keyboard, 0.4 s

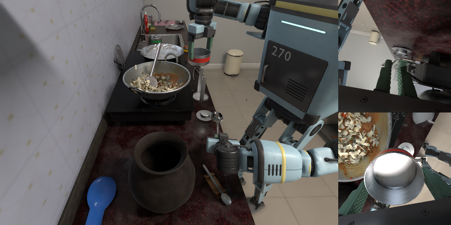R 129 297 776, 0 100 -1, 80 1 60, 93. L 201 563 535, 12 47 87, -99 0 14, 13. Base. Camera 1453, -1 62 78, 100 1 0

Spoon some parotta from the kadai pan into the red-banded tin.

R> x6 L> a1 r91 s1 x13
